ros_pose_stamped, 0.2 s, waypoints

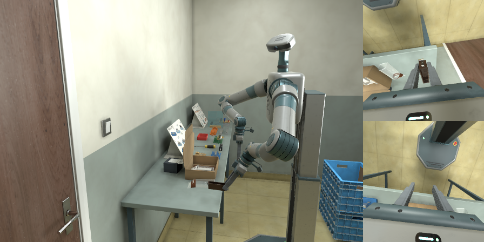R 291 -148 127, 0 0 -100, 0 100 0, 60. L 359 330 122, 54 0 -84, 0 100 0, 27. Base. Camera 299 1650 775, 22 -95 -21, -98 -22 -1
right_pose: {position: {x: 0.2907, y: -0.1475, z: 0.1275}, orientation: {x: 0.000, y: 1.000, z: 0.000, w: 0.001}}
right_gripper: {position: 0.0605}
left_pose: {position: {x: 0.3594, y: 0.3299, z: 0.1218}, orientation: {x: -0.001, y: 0.959, z: 0.000, w: 0.283}}
left_gripper: {position: 0.0269}
base: {forward: 0.0000, left: 0.0000, turn_left: 0.000}

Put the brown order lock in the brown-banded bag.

right_pose: {position: {x: 0.3114, y: -0.1247, z: 0.1330}, orientation: {x: -0.004, y: 1.000, z: 0.000, w: 0.000}}
right_gripper: {position: 0.0855}
left_pose: {position: {x: 0.3546, y: 0.2984, z: 0.1168}, orientation: {x: -0.016, y: 0.956, z: 0.013, w: 0.291}}
left_gripper: {position: 0.0000}
base: {forward: -0.0002, left: 0.0000, turn_left: 0.000}
